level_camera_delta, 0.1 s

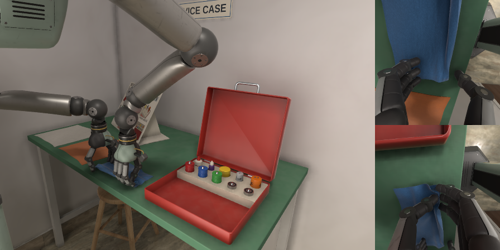R -196 456 738, 0 100 -1, -60 -1 -80, 1, tips 0 -8 143, 23 6 145, 0 11 147, -23 7 145. L -339 462 866, 0 100 1, -61 1 -79, 70, tips 0 45 145, 23 -43 146, 0 -43 147, -23 -43 146. Base. Camera 481, 1 31 95, 100 -2 0

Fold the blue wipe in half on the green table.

R500500500500500500507t500492501i500508501m500503500r500507501 L500496500500500500499t500500500i500500500m500502500r500500501 B500500500
